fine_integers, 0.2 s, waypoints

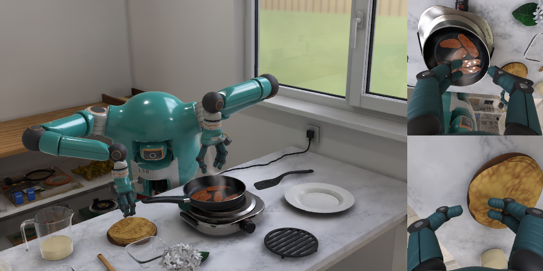R 419 -93 823, 13 7 -99, 89 44 14, 41, tips 0 -29 131, 12 29 132, -12 29 133. L 470 225 1020, -5 -5 -100, 66 -75 0, 45, tips 0 32 145, 12 -30 146, -12 -30 146. Base. Camera 2012 161 1662, -95 3 -32, 4 100 -3
41920,-9291,82337,16171,25984,1896,4102,0,-2941,13059,1151,2869,13245,-1152,2874,13261,46990,22489,101970,29135,10972,-984,4501,0,3178,14527,1151,-3024,14642,-1151,-3042,14628,0,0,0

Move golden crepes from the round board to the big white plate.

42570,-8970,83029,16404,26199,1283,5609,0,-3705,13505,1152,3678,13664,-1151,3635,13677,46991,22492,101966,29133,10971,-986,4512,0,3147,14531,1152,-3008,14683,-1152,-2977,14623,2,1,0
